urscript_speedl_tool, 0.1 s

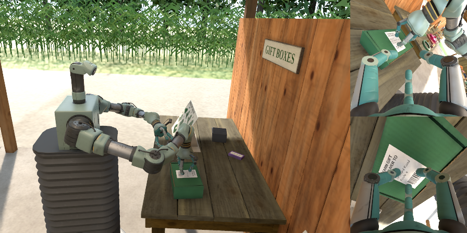R 93 798 1237, 4 100 1, -99 4 -11, 40, tips 0 -28 146, 24 14 147, -25 14 147. L -13 705 1386, 44 31 -84, -9 -92 -39, 55, tips 0 36 147, 30 -18 146, -31 -18 146. Base. Camera 904, 2 36 93, 100 -5 0

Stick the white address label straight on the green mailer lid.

speedl(in_tool([0.003, 0.018, 0.051, 0.00, 0.00, 0.00]), a=5) # right
rq_move(184) # right
set_thumb([0.000, 0.000, 0.000]) # right
set_index([0.000, 0.000, 0.000]) # right
set_middle([0.000, 0.000, 0.000]) # right
speedl(in_tool([0.000, 0.000, 0.000, 0.00, 0.00, 0.00]), a=5) # left
rq_move(157) # left
set_thumb([0.000, 0.000, 0.000]) # left
set_index([0.000, 0.000, 0.000]) # left
set_middle([0.000, 0.000, 0.000]) # left
set_base([0.000, 0.000, 0.00])
